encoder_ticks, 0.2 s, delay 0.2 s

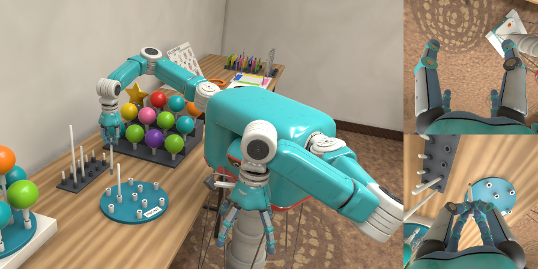R joints 83 98 -82 115 -77 81 111, 386 -435 947, 0 0 -100, -21 98 0, 5, tips 0 -8 123, 8 0 124, 0 10 124, -10 0 123. L joints 79 71 -42 100 -78 116 -39, 439 331 1083, 0 0 -100, 0 -100 0, 126, tips 0 73 123, 73 0 123, 0 -73 123, -73 0 123. Torso joints 389. Base. Camera 934 735 1602, -59 -68 -43, -78 62 7
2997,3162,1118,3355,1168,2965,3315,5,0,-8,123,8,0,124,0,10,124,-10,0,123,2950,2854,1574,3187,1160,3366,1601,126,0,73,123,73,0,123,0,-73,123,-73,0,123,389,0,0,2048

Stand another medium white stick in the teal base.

3058,3102,1132,3502,1180,2976,3502,0,0,0,118,-5,0,116,0,-4,116,2,0,117,2950,2854,1574,3187,1160,3366,1601,126,0,73,123,73,0,123,0,-73,123,-73,0,123,389,0,0,2048
